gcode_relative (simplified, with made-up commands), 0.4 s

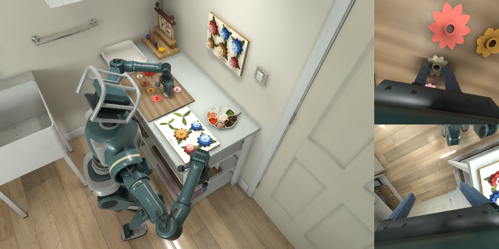R 330 -338 182, 0 1 -100, -1 100 1, 110. L 447 416 26, 0 0 -100, -23 97 0, 34. Base. Camera 35 -843 1335, 26 57 -78, 92 -39 2

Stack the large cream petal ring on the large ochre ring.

T2 G91 G1 X0.3 Y0.1 Z1.1 A-0.2 B0.0 C0.0 S16.1
